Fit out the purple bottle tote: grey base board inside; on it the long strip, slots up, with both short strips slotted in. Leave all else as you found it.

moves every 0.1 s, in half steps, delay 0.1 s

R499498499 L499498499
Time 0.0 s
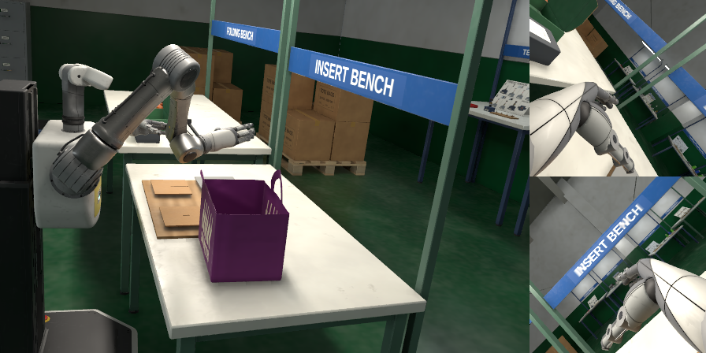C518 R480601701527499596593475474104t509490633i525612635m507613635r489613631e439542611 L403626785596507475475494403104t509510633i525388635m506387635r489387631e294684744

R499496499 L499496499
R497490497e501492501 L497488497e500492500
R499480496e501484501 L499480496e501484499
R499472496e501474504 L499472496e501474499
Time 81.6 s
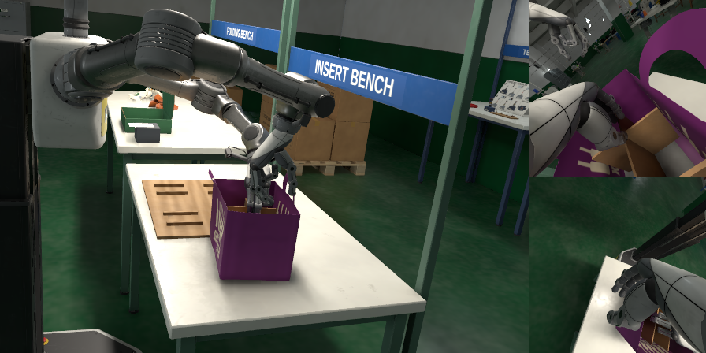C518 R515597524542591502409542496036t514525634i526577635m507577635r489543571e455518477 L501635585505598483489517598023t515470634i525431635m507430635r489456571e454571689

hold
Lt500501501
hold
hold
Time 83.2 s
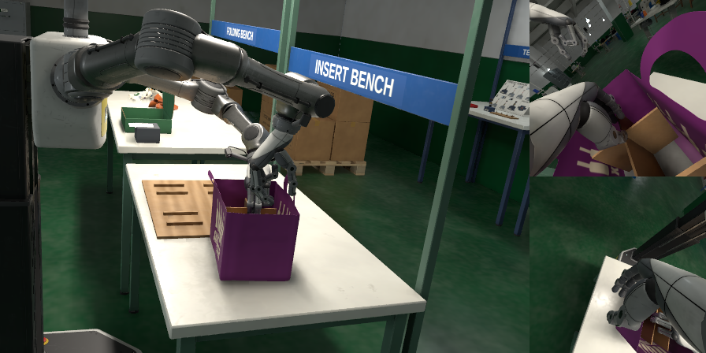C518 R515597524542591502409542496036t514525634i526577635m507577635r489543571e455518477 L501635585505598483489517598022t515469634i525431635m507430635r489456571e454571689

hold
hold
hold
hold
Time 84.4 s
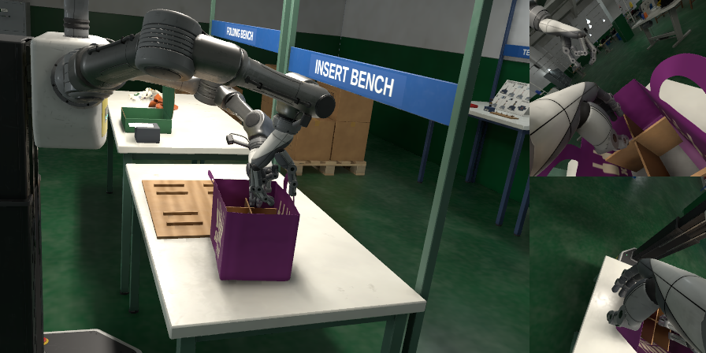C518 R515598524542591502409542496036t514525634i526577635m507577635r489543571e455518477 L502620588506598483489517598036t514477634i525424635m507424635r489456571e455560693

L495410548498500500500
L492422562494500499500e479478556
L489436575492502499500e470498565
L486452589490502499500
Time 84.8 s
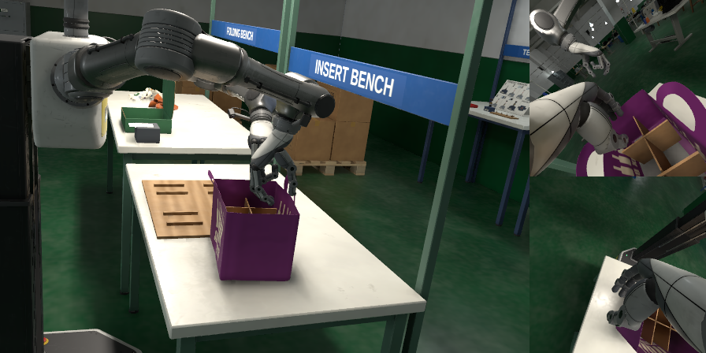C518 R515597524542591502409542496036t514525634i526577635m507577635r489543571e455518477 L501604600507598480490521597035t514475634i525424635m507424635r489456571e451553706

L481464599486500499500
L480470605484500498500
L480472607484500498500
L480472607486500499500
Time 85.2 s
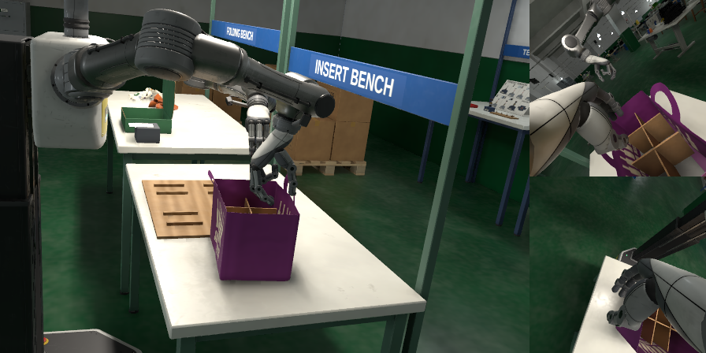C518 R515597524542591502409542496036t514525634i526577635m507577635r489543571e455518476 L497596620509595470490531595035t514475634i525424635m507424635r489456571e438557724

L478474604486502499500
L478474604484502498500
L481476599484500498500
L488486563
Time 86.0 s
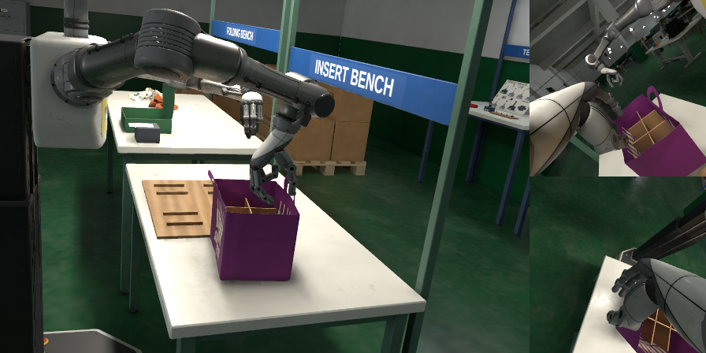C518 R515597524542591502409542496036t514525634i526577635m507577635r489543571e455518476 L493590644511590459491542590035t514475634i525424635m507424635r489456571e421562739

hold
hold
hold
hold
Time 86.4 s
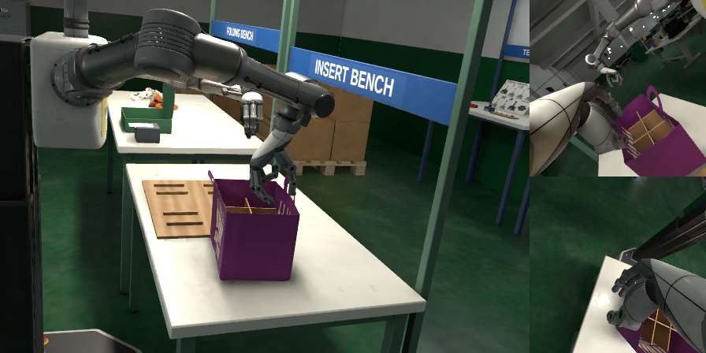C518 R515597524542591502409542496036t514525634i526577635m507577635r489543571e455518476 L493590644511591459491542590035t514475634i525424635m507424635r489456571e421562739

hold
hold
hold
hold
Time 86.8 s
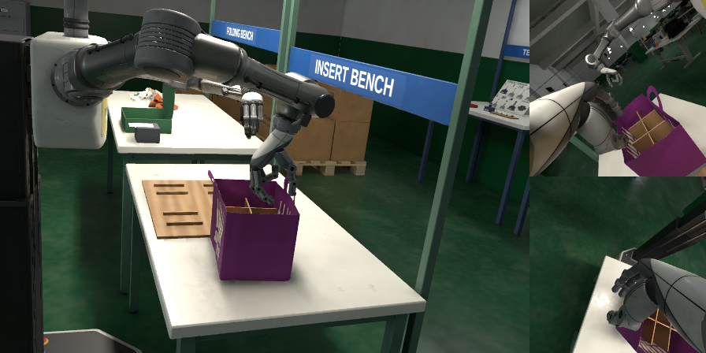C518 R515597524542591502409542496036t514525634i526577635m507577635r489543571e455518476 L493590644511591459491542590035t514475634i525424635m507424635r489456571e421562739

hold
hold
hold
hold
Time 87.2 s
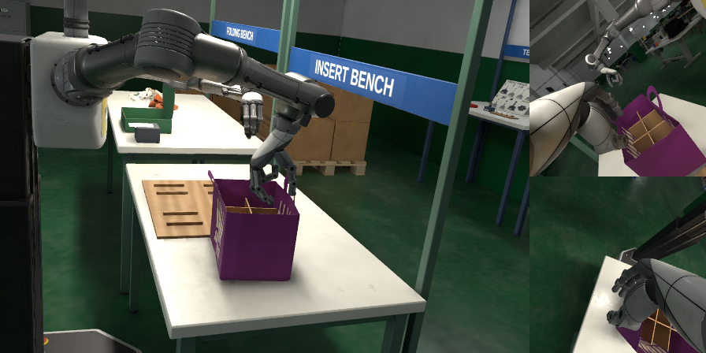C518 R515597524542591502409542496036t514525634i526577635m507577635r489543571e455518476 L493590644511591459491542590035t514475634i525424635m507424635r489456571e421562739

done
